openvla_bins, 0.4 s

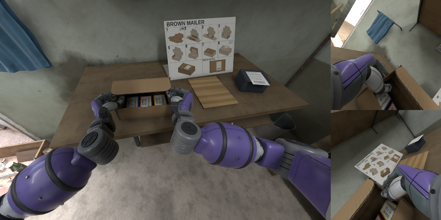R 21 -70 491, -58 -43 69, 80 -44 40, 2, tips 16 38 124, 22 56 126, 4 55 125, -12 61 121. L -183 -51 474, 38 -51 77, 92 29 -26, 25, tips 15 -28 124, 21 -70 125, 4 -67 125, -13 -68 122. Base. Camera 1247, 0 -67 -74

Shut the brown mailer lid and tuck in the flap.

128 128 128 128 128 128 1 128 128 128 128 128 128 128 128 128 128 128 128 111 143 107 128 148 168 113 128 137 128 128 120 128 128 120 129 128 120 128 128 128 128
